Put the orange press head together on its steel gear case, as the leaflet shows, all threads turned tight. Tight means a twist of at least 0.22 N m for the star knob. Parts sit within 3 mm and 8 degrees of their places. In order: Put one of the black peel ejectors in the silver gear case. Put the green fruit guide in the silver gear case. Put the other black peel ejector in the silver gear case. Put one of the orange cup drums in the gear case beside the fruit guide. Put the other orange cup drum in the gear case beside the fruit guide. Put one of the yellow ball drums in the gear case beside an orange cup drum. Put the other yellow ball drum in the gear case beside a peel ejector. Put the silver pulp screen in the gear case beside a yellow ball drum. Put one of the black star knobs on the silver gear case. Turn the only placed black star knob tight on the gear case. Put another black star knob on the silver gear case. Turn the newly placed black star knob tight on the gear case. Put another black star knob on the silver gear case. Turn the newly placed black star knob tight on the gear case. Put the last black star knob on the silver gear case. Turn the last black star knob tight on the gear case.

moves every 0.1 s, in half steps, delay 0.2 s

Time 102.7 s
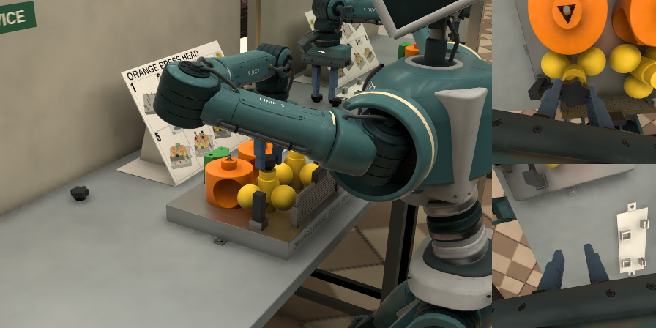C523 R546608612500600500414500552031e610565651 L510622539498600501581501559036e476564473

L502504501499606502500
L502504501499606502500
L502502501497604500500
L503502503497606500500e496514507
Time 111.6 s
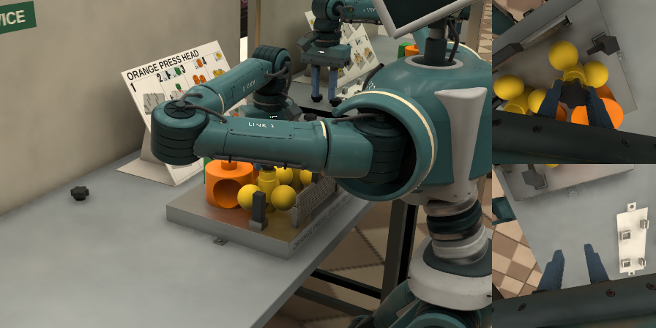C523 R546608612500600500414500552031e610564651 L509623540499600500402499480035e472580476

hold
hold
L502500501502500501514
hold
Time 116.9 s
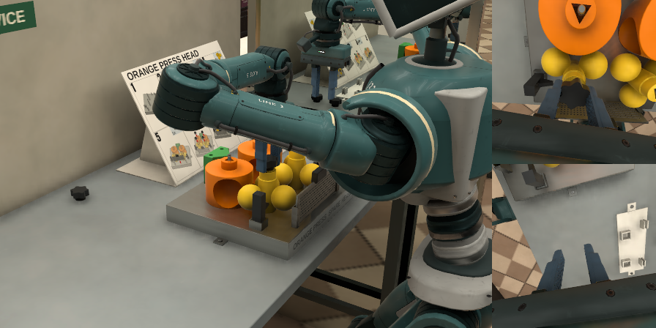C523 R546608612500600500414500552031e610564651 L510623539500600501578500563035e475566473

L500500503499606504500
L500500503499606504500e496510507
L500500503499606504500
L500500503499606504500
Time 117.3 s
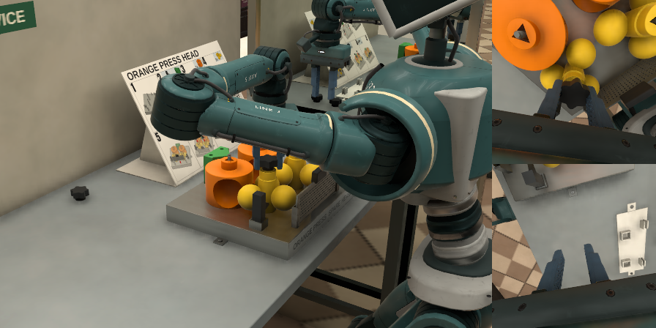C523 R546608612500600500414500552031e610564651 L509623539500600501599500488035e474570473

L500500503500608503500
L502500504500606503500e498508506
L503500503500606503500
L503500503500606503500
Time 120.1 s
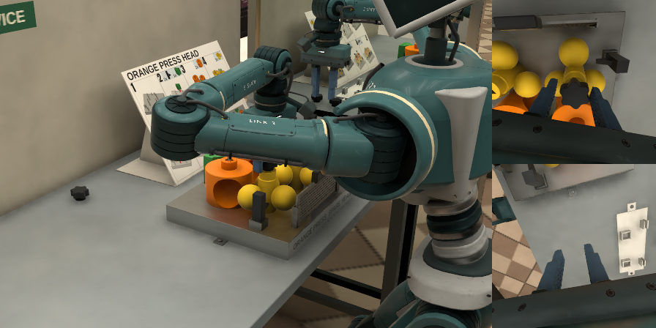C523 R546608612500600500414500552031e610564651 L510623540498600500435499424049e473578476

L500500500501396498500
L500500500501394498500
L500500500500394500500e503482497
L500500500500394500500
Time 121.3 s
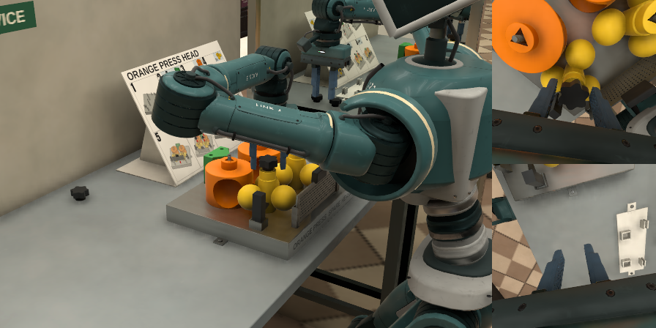C523 R546608612500600500414500552031e610564651 L510623540498600501597502523049e475567474

L500500500500394500500
L500500500500396500500
L500500500501396498500
L500500500501394498500e508478497
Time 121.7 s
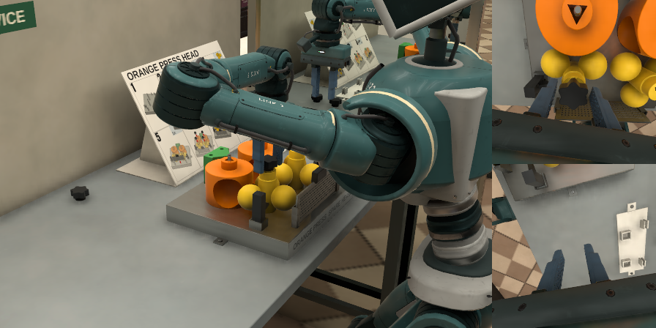C523 R546608612500600500414500552031e610565651 L510623540498600500559501581049e476564473

L500500500501394498500
L500500500500394500500
L500500500500420500500
L500500500500462500500
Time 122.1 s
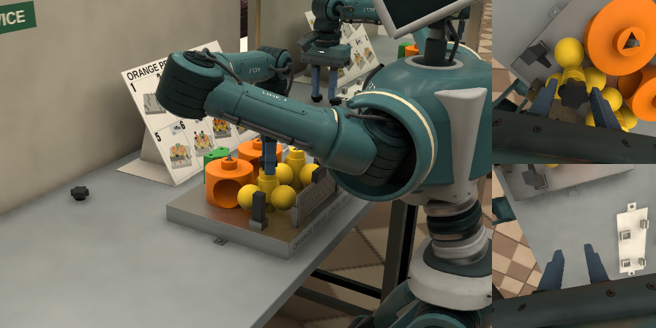C523 R546608612500600500414500552031e610565651 L510624540499600501482499598049e478560473

hold
hold
L500500500500500500497
hold
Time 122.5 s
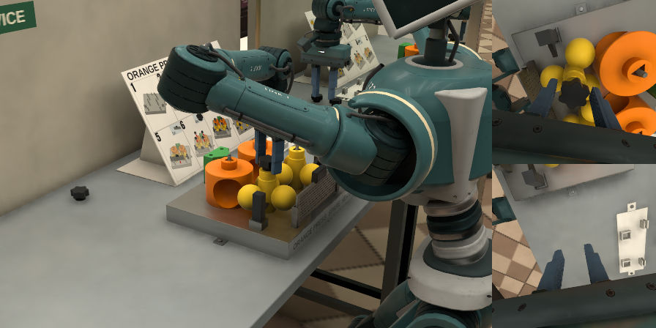C523 R546608612500600500414500552031e610565651 L510624540499600500448499585049e478558473

hold
L500500500500500500497
hold
L500500500500500500497
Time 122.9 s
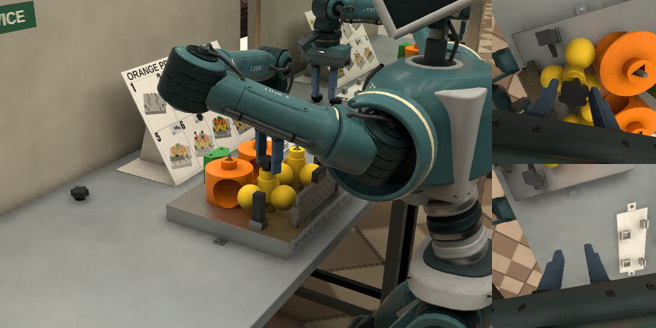C523 R546608612500600500414500552031e610565651 L510624540499600500448499585043e478558473

hold
L500500500500500500497
hold
L500500500500500500497
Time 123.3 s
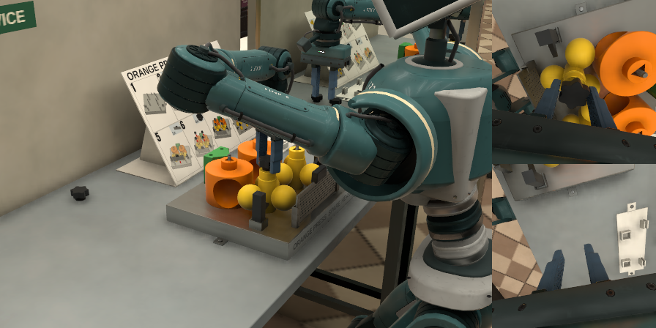C523 R546608612500600500414500552031e610565651 L510624540499600500448499585037e478558473

hold
L500500500500500500497
L500500500500526500500
L500500500500570500500
L500500500500598500500e494514500
L499500502499608502500
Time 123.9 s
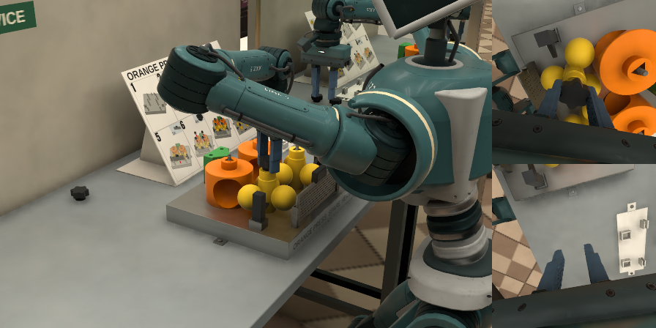C523 R546608612500600500414500552031e610565651 L510624540499600500455499589036e478559473

L499500502499608502500
L499500502499608502500
L499500502500608500500
L499500502500608500500e497514503
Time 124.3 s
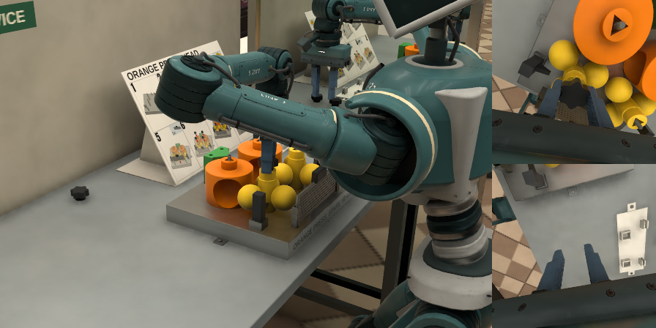C523 R546608612500600500414500552031e610564651 L510624540499600500531500595036e476563473

L500500503499608502500
L500500503499608502500
L500500503500608500500
L500500503500608500500
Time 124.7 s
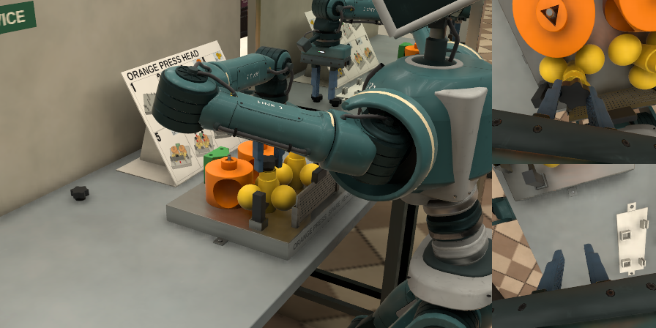C523 R546608612500600500414500552031e610564651 L510624539499600500591501541036e475566473

L500500503499608502500e496512505
L502500504499608502500
L502500504500608500500
L503500503500608500500
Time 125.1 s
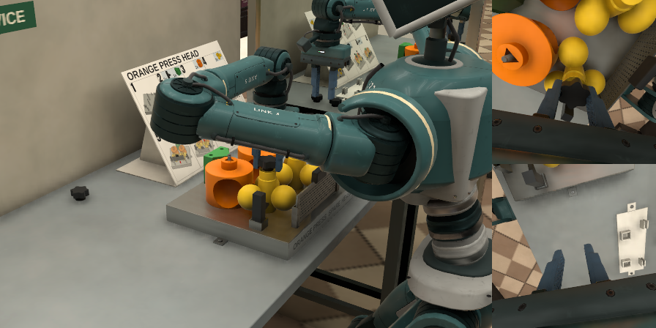C523 R546608612500600500414500552031e610564651 L509624539499600500592501462036e474571474

L503500503500608500500e499510504
L503500503500610500500
L503500503500610500500
L503500503499608502500
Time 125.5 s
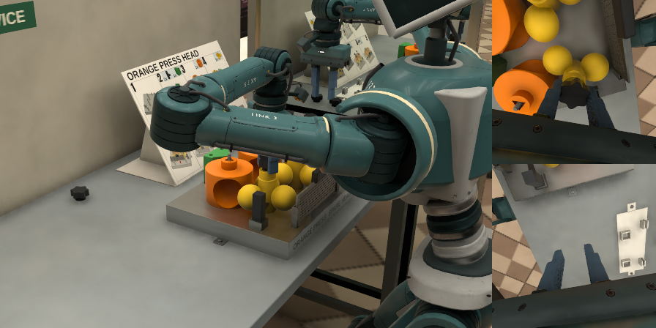C523 R546608612500600500414500552031e610564651 L509624539499600500534501406036e473574474

L503500503499610502500e498510506
L503500503500608500500
L502500501499610502500
L503500500499608502500
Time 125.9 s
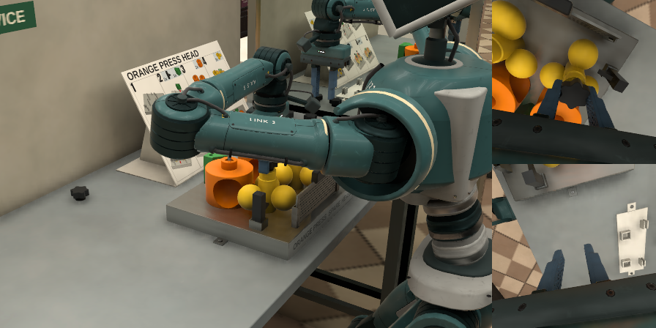C523 R546608612500600500415500552031e610564651 L509624540498600501454500411036e473577475

L503500500499584502500
L502500501500542500500
hold
hold
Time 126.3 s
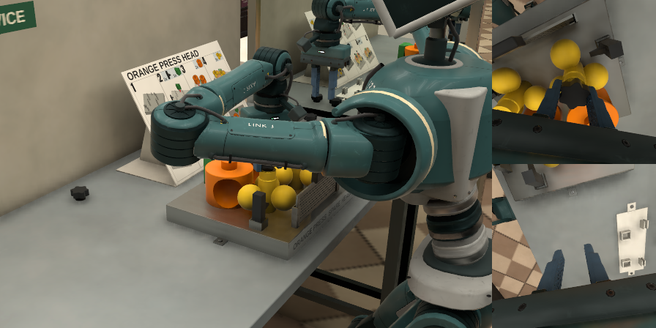C523 R546608612500600500414500552031e610564651 L509624540498600501406499466037e472581476

L502498501500502500517
hold
hold
hold
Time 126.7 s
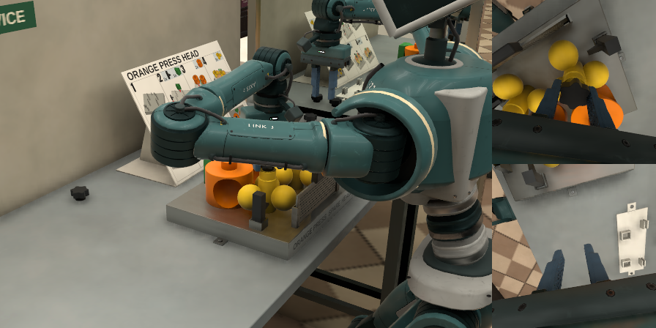C523 R546608612500600500414500552031e610564651 L510624540499600501404499471042e472581476

R500502506500500500528 L500496500
R502512531 L500472500e503480503
R503524561 L496446502500498500500e504466501
R505532586500498500500 L478440507498488499500e506466500
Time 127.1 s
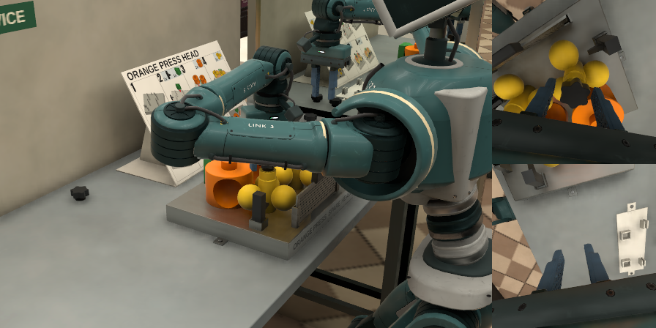C523 R546608613500600500414500552035e611565651 L510623540499600501404499471054e472581476

R506536597 L456452515498476499500
R505538602 L439472519500468500500e504482493
R505538602 L434490522500464500500e505476491
R505538602500498500500 L429496524500462500500e504482495
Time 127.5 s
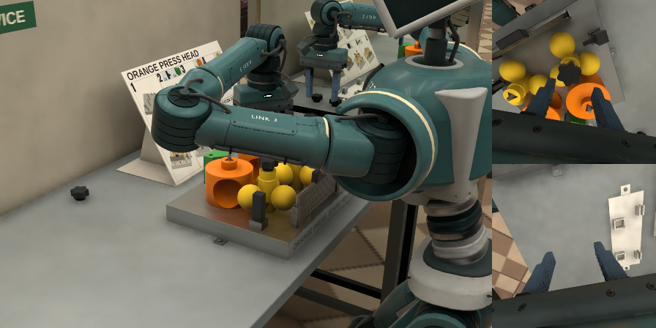C523 R546614630500600500414500551059e618572652 L505612541499600500407499462054e473574476

R503538600 L429494524500462500500e502492501
R504538599 L431494522500462500500
R506538600 L431494522500464500500
R505538602503498500500 L431496522500464500500
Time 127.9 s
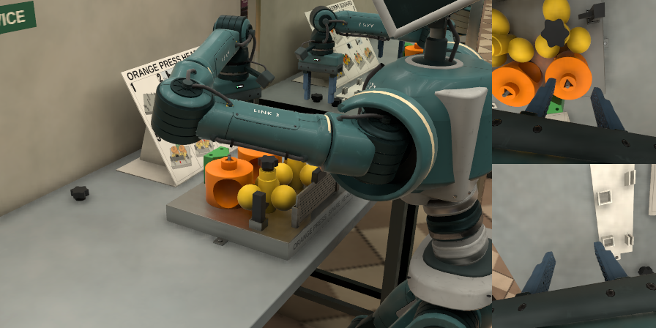C523 R547624655500600499413501550059e623578653 L487610547500600500424500435054e474571475

R503538603 L432496523502464501500
R502536602500498500500e473500503 L440496520502468501500
R503536603e462496504 L453496515499474502500
R503536600502498501500e452502506 L475498507499486502500
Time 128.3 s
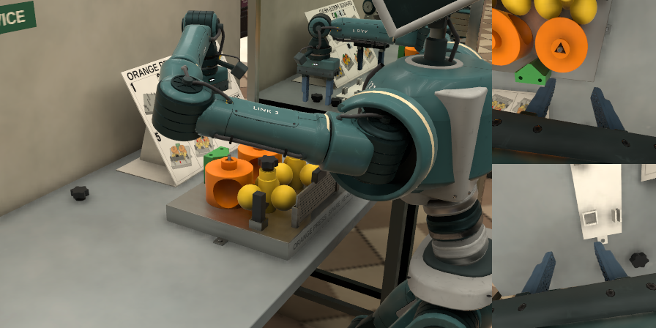C523 R548631675500600500413500549059e621579653 L474609551500600500442500418054e474571478

R503536598e445510505
R500530585
R499524568 L500500500
R499514538
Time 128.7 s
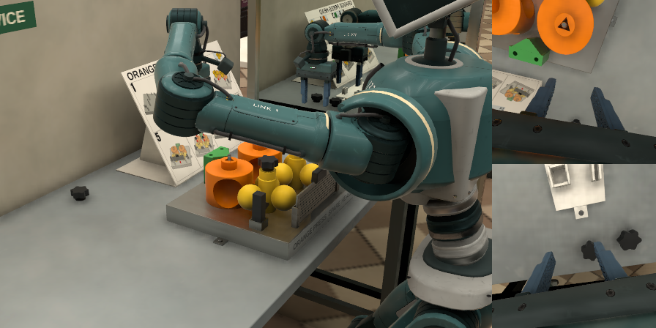C523 R549639697500600499412501548059e611580654 L468608553500600500453500412054e474570481

hold
hold
hold
hold
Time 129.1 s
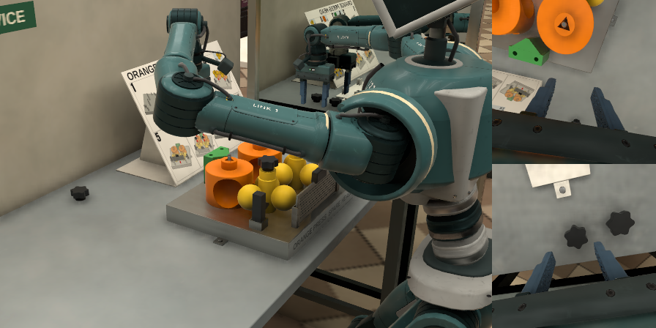C523 R549643707500600500412500548059e604582654 L468608553500600500453500412054e474570481

hold
R499500502
hold
R497500500
hold
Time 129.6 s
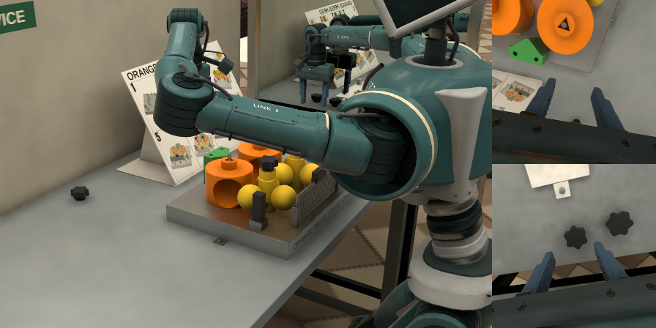C523 R549643707500600500412500548059e604582654 L468608553500600500453500412054e474570481

hold
hold
R495518496500496500500
R492536493498494499500
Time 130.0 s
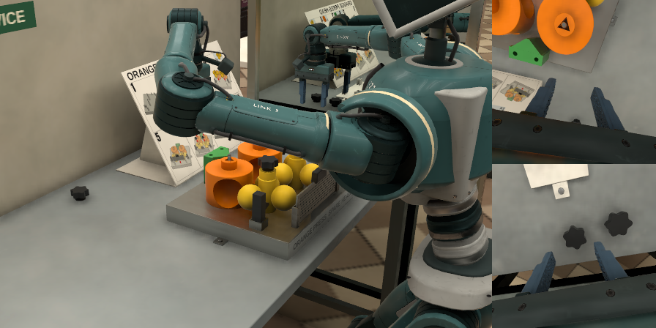C523 R549643707500600500412500548059e603582654 L468608553500600500453500412054e474570481

R492542493498494499500
R494538498
R498534499
R500532500
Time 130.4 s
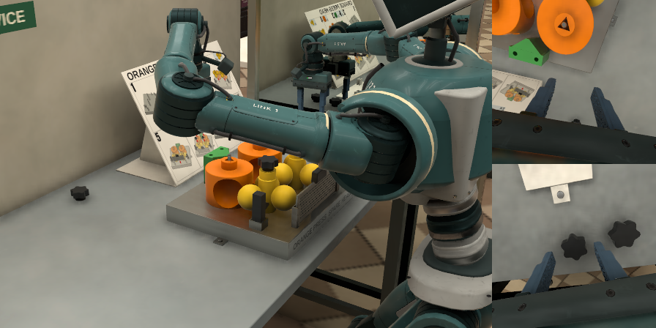C523 R547651706500600499411501545059e601585654 L468608553500600500453500412054e474570481

R500520500
R500506500
L500500500
R500500500500500500460
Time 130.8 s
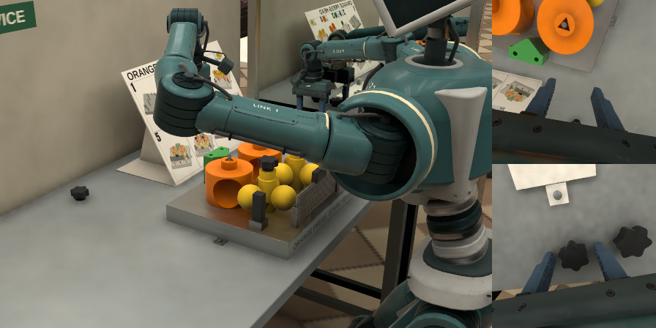C523 R547655706500600499411500545059e601587654 L468608553500600500453500412054e474570481

R500500500500500500460
R500500500500500500460
R502500501500500500460
R502500501500500500463
hold
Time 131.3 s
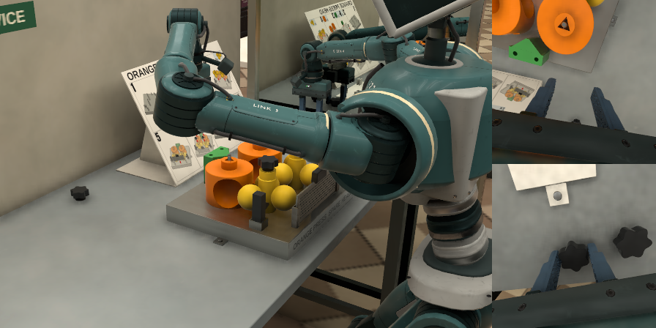C523 R547655706500600499411500545037e601587654 L468608553500600500453500412054e474570481

hold
hold
R497468495500498500500
R496440483500492500500
R492440451500476500500
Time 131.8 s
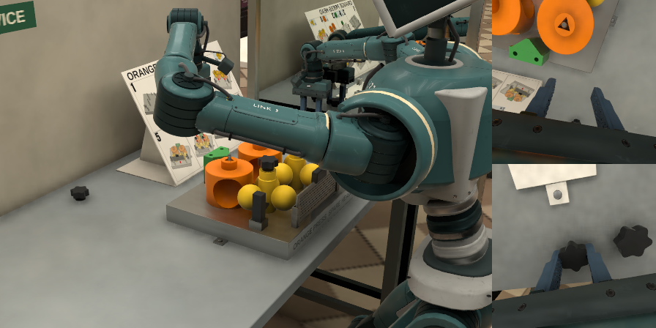C523 R547655706501600499410501545035e601587654 L468608553500600500453500412054e474570481

R488456419500460500500
R486468403500452500500
R484474396497448500500
R484476391497446500500
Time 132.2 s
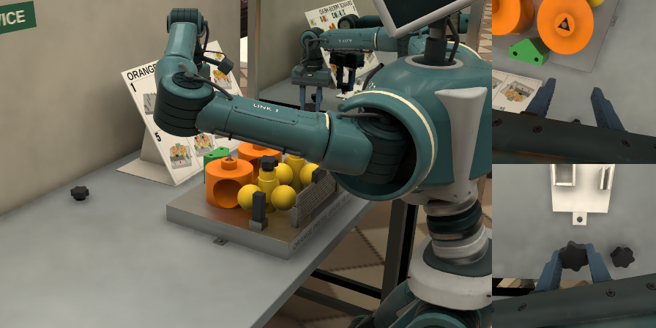C523 R545643693500600501403500524035e609582654 L468608553500600500453500412054e474570481

R485476392497448500500e518486497
R484476393497448500500
R484476393497446500500
R484476393497446500500
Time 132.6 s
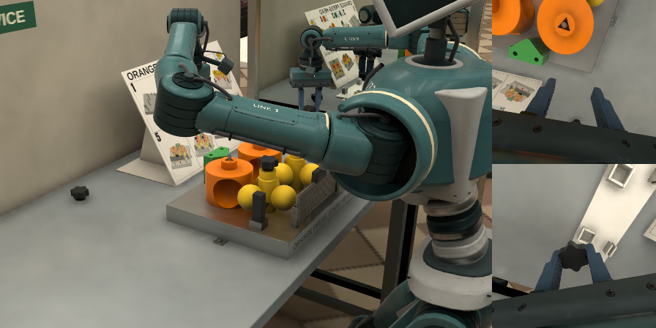C523 R542637669500600500401500484035e617580654 L468608553500600500453500412054e474570481

R484476393498446499500
R484476393500448500500
R484476393497448500500e467478498
R484474393497446500500
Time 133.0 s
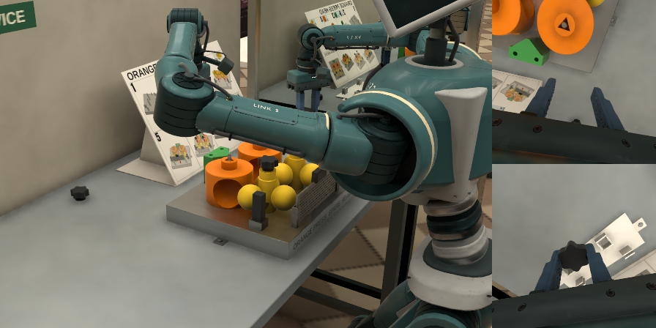C523 R539632645500600501416501446035e615578654 L468608553500600500453500412054e474570481

R484474391497446500500
R484476393498448499500
R484476393500448500500
R485476392499446502500e432470484
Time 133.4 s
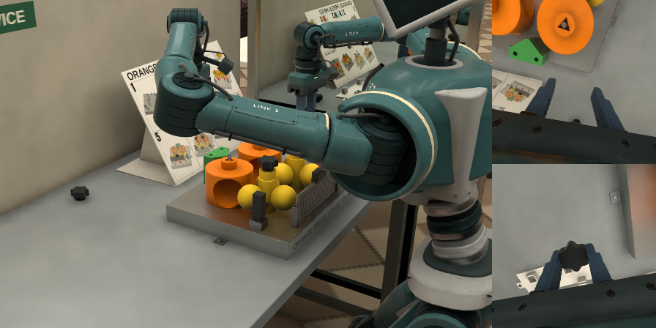C523 R536626619501600500448501414035e603572653 L468608553500600500453500412054e474570481

R484474393497448500500e430466479
R482474395497448500500
R484476393499448502500
R484476393499448502500
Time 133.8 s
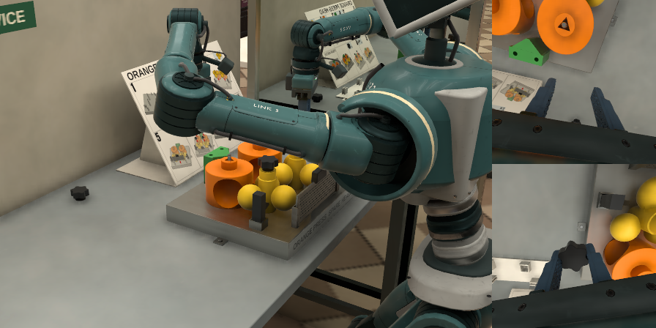C523 R533621598501600500482501402035e591567650 L468608553500600500453500412054e474570481

R484476396497450500500e418474451
R488480413498458499500
R491484437500468500500
R495490464499480502500
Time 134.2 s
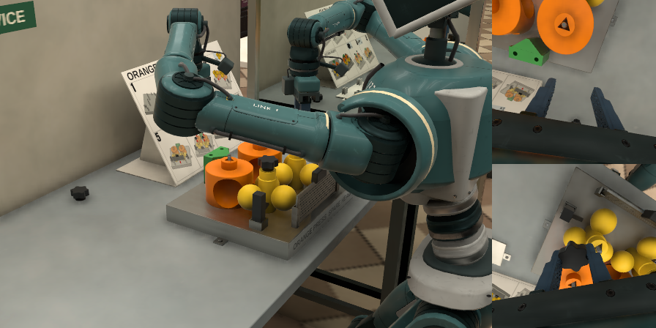C523 R530616573501600500524500403035e569560638 L468608553500600500453500412054e474570481

R496496483499492502500
hold
hold
R500500500
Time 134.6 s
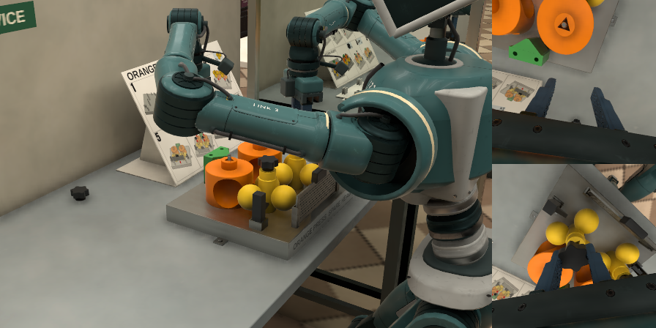C523 R529615567500600500533500406035e565559635 L468608553500600500453500412054e474570481

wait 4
R503500500
hold
hold
hold
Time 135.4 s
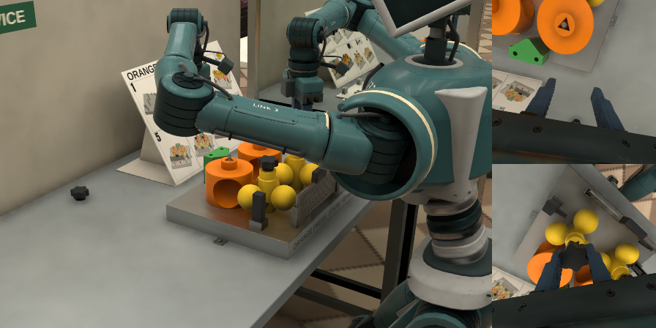C523 R529615567500600500533500405035e565559635 L468608553500600500453500412054e474570481

R491510498501498498507
R484522494501496498500
R488526495
R496524499
R500522500
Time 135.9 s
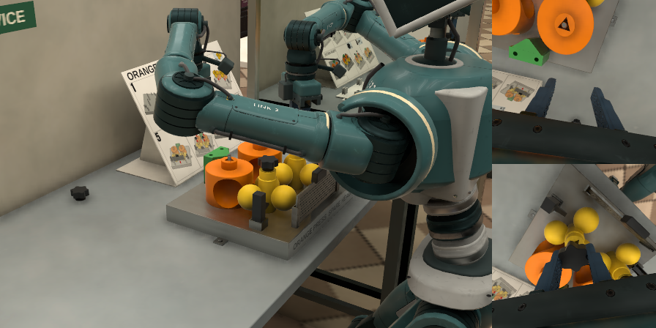C523 R527617567501600501534500406035e563560634 L468608553500600500453500412054e474570481

R500520500500508500500
R500516500500546500500e503492497
R503516500501586498500e505480494
R500506500500604500500e507476492
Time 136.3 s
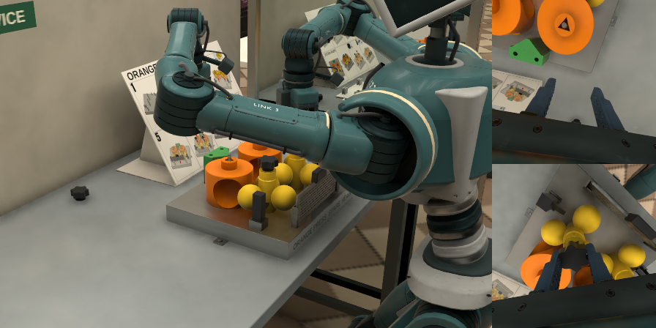C523 R527621567500600501532501405036e562562634 L468608553499600500453500412054e474570481

R500500500500608500500
R498500499500608500500e508472491
R500500497500606500500
R500500497502608501500
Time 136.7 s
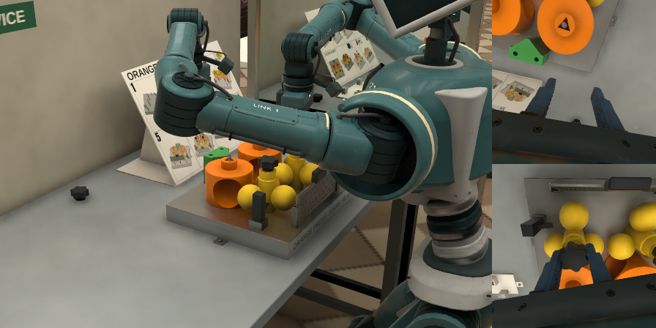C523 R527623567501600501460501408036e564558632 L468608553500600500453500412054e474570481

R497498497502608501500e509468487
R495498496500606500500
R495498496502608501500e509464481
R495498496502608501500
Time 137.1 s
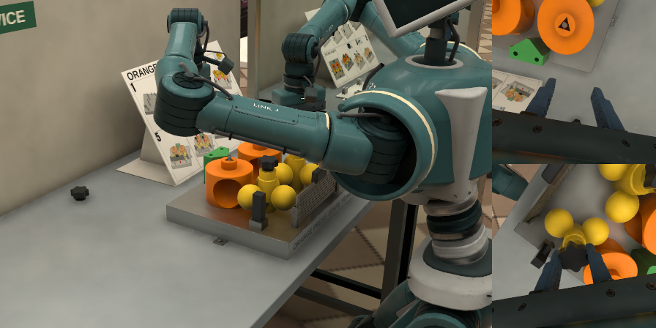C523 R528623567501600501403502476036e566550629 L468608553500600500453499412054e474570481

R495498493502608501500e510464477
R494498495502608501500e511462472
R494498495502606501500e511462472
R494498495502608501500e511462469
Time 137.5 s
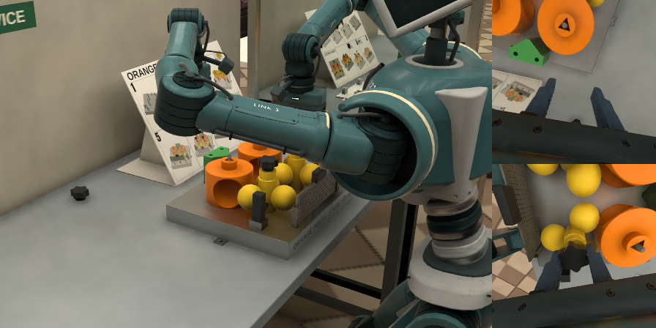C523 R528623567502600501412501547036e568544626 L468608553499600500453499412054e474570481

R494498495502608501500e512460465
R492498493502606501500e511462462
R492498493502608501500e511462459
R494496495502608501500e512462455
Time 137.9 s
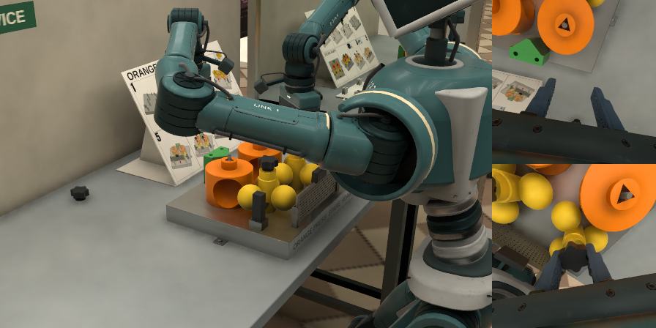C523 R528623567502600501484500599036e571534618 L468608553499600500453499412054e474570481

R494496495502608501500
R495496493503608500500
R495496493503608500500
R495496493503608500500e507480464
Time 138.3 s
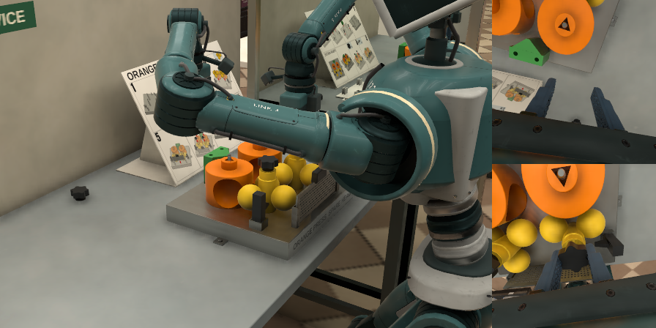C523 R528623567501600500553499585036e573528611 L468608553500600500453499412054e474570481

R495496493502600501500e502492486
R497496495500564500500e501496493
hold
R497496495
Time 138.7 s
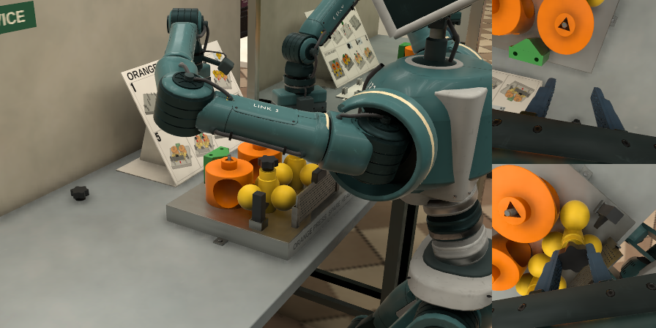C523 R527623567501600501598499521036e575523604 L468608553500600500453499412054e474570481

hold
R497496495500500500513
hold
R500498497500498500500
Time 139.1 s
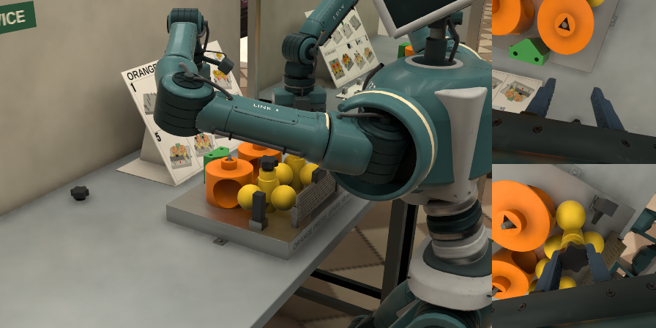C523 R527623567501600501599499511036e575523603 L468608553500600500453499412054e474570481

R500500500
R500500500500492500500
R500500500500456500500
R500500500499416502500
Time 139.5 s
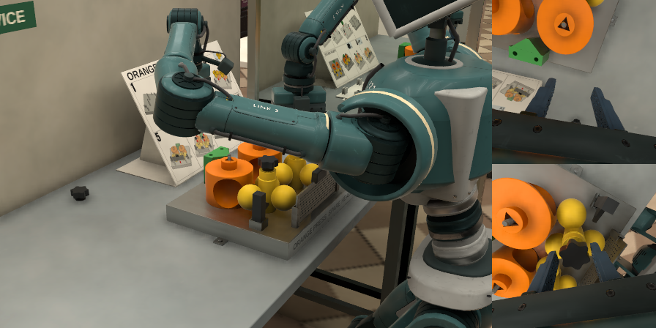C523 R527623567501600501599499511049e575523603 L468608553500600500453500412054e474570481

R500502503499398502500
R500502503500394500500
R499500502500394500500
R499500502500396500500
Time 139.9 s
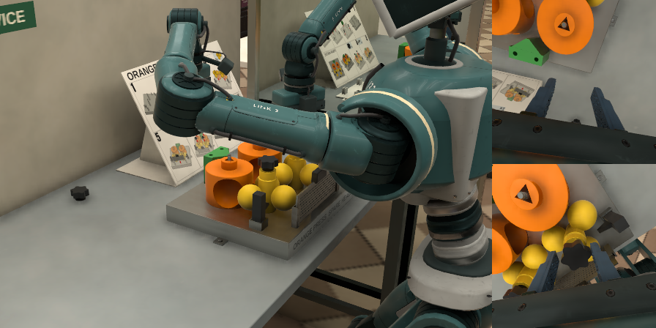C523 R527623567500600500580499560049e573528611 L468608553500600500453500412054e474570481

R500500503500396500500
R500500503497394500500
R500500500497394500500e491534529
R500502500500396500500
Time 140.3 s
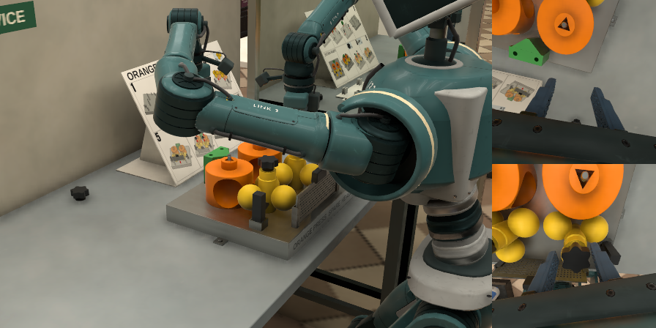C523 R527623567501600501513499599049e570536620 L468608553500600500453500412054e474570481

R500500500500396500500
R500500503500394500500
R500500503499394502500e493530518
R500502500498396499500
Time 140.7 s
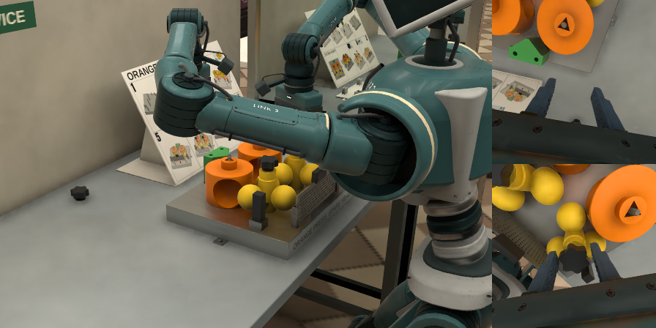C523 R527623567501600501437500578049e568544626 L468608553500600500453500412054e474570481

R500502500498396499500
R499500502498396499500
R502500501500394500500e492524509
R502500501499396502500
